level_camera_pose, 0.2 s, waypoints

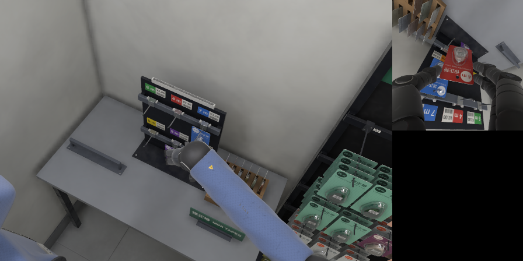R 58 1190 707, 0 83 55, -99 8 -13, 70, tips 0 -47 177, 15 44 178, -15 47 178. Base. Camera 1533, 6 82 56, 100 -8 0
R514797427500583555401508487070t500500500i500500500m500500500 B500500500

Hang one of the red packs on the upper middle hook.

R506794430508583554400508503056t500503500m500496500
